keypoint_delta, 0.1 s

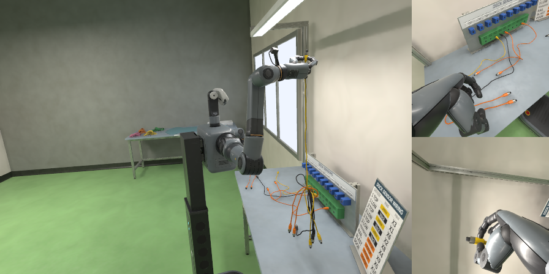R 418 -51 1094, 56 -43 71, 82 40 -41, 1, tips 17 33 108, 25 55 109, 6 45 63, -14 43 56. L 269 647 1982, -35 90 -26, -94 -32 15, 12, tips 17 -26 107, 26 -66 109, 6 -44 75, -13 -41 67. Base. Camera 849, -2 22 98, 100 9 0

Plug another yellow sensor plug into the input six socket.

R500493503502500498495496502t504512495i499488493m500500500r500500500 L500500500496498501505501500t500501500i500500500m500500500r500500499
